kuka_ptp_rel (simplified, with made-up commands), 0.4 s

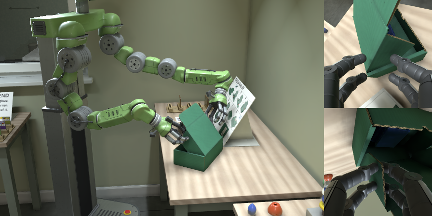R joints 3 -33 54 90 44 -75 -77, 563 -131 921, 72 32 -61, -19 94 27, 0, tips 18 -6 144, 18 8 148, -18 7 145, -18 -9 146. L joints 7 53 16 19 84 -120 -5, 664 99 922, -8 -69 -72, -78 49 -38, 38, tips 19 27 147, 18 -27 147, -18 -27 146, -18 27 147. Torso joints 700. Base. Camera 897 -1545 1599, -28 90 -34, 96 29 -2

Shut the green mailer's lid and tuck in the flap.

L: PTP_REL {A1 -0.03, A2 -1.05, A3 1.31, A4 0.24, A5 0.36, A6 -0.54, A7 0.68}
L: GRIP(38.1)
